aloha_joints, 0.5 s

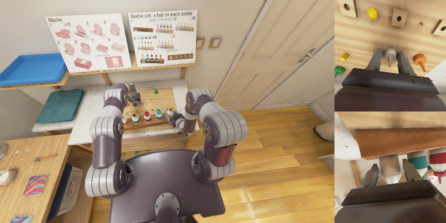R joints -5 24 75 91 -17 -74 -3, 450 -89 85, 83 36 -43, -40 92 0, 67. L joints -1 69 16 46 0 38 1, 636 176 26, 18 0 -98, 1 100 0, 45. Torso joints 793. Base. Camera 13 -9 806, 54 -7 -84, -13 -99 0
[-0.023, 1.204, 0.286, 0.811, -0.005, 0.660, 0.014, 0.48, -0.092, 0.417, 1.304, 1.592, -0.301, -1.294, -0.052, 0.72, 0.793, 0.000, 0.000, 0.000]

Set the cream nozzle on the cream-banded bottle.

[-0.023, 1.206, 0.285, 0.809, -0.002, 0.661, 0.004, 0.28, -0.090, 0.412, 1.297, 1.598, -0.304, -1.280, -0.046, 0.49, 0.793, 0.000, 0.000, 0.000]
